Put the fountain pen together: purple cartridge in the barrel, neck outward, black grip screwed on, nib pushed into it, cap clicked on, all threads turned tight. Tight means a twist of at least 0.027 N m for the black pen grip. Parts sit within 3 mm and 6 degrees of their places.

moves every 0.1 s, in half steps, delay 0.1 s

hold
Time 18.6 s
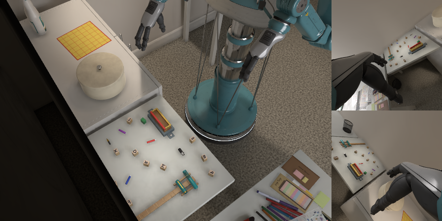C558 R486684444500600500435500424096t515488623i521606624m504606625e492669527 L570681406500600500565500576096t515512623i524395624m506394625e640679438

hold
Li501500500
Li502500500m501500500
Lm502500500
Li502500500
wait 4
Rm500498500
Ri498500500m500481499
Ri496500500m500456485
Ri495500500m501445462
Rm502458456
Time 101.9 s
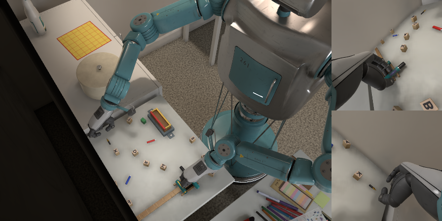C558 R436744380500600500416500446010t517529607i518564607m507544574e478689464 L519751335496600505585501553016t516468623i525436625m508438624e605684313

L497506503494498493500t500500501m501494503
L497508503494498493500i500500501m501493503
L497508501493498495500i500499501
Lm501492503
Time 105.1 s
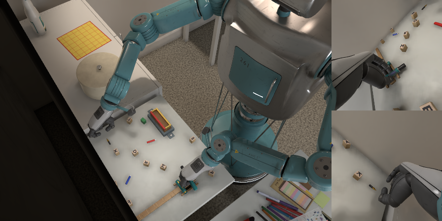C558 R436744380500600500416500446010t517529607i518564607m507544574e478689464 L518751335500600499584501554009t517462623i524440625m507438625e602683315

hold
Lt504477490i498511497
hold
hold
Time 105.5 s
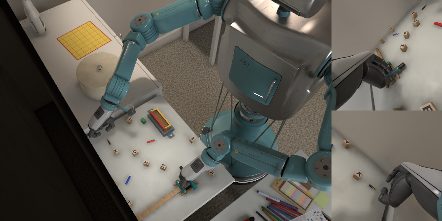C558 R436744380500600500416500446010t517529607i518564607m507544574e478689464 L518751335500600499584501554008t517461623i525438626m507438625e602683315

hold
Rt500501499 L504502502
Rt500505498i500496499m500500499 L504498502
Rt500501500i500499500m499500500 L504488502
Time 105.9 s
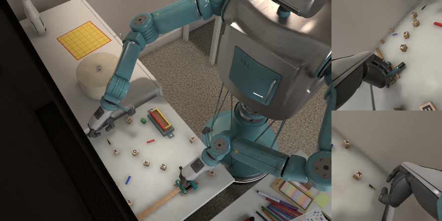C558 R436744380500600500416500446008t517530606i518564607m507544574e478689464 L518750335500600499584500554008t518461622i525437626m507437626e602683315

Rt501504499i501496499m500500499 L502478501
Rt500500501i500500501m500500501 L499462502
Rt500501499i500498499m500500501 L493452506503502499500e493468495
Rt500499501i500501501 L481448520503508499500
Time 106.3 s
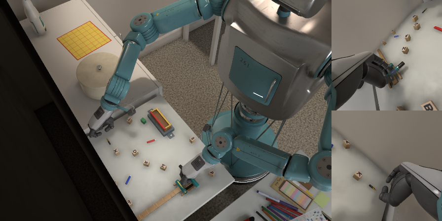C558 R436744380500600500416500446005t518533606i518562607m506543574e478689464 L518744336500600500584500554008t519461623i525437626m507439626e602679314

R500500500 L468450532504514500500
Ri500501501 L463462537504514500500
L467472534504514502500
L477484525502510501500
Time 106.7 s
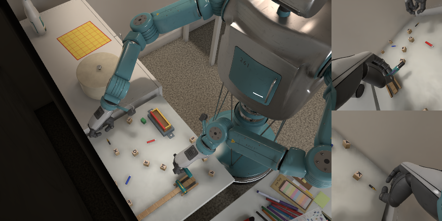C558 R436744380500600500416500446006t518532607i518562608m506543574e478689464 L511735343501600503589498545008t519461623i525437626m507439626e596675316

L483490515502506501500
L487492512502504501500
L489494511502504501500
L492494510502504501500
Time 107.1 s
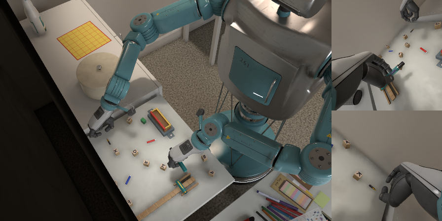C558 R436744380500600500416500446006t518532607i518562608m506543574e478689464 L508733346500600504591498542008t519461623i525437626m507439626e593675317

L492494510500504500500
L489492511500504500500
L489494511502504501500
L489494511502504501500e492492503
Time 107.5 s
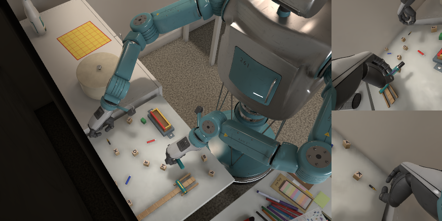C558 R436744380500600500416500446006t518532607i518562608m506543574e478689464 L506732349500600505592498539008t519461623i525437626m507439626e591674318

L490494509502504501500
L489492511500504500500
L491494511500504500500
L493496508500504500500
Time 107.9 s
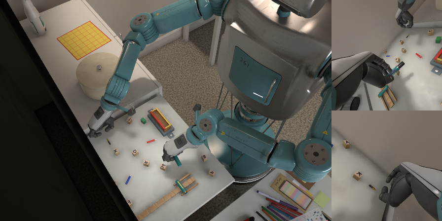C558 R436744380500600500416500446006t518532607i518562608m506543574e478689464 L504731351500600505593498536008t519461623i525437626m507439626e589673319

L497498503
L497498501
hold
hold
